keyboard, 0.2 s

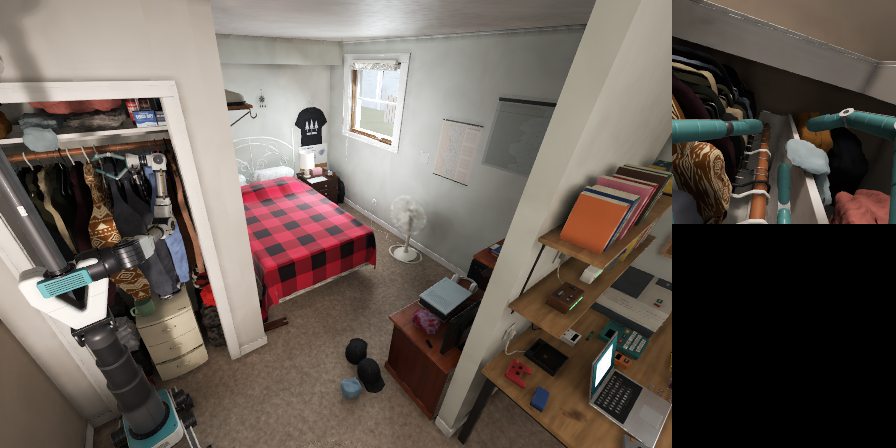R -1226 464 1376, -85 -8 -52, -5 -97 25, 56, tips 0 -33 180, 30 17 180, -30 18 180. Base. Camera 1580, 1 50 87, 100 -2 0

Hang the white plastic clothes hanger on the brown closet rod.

> d20 r4 s39 z4 thumb 0 -3 2 index 1 1 1
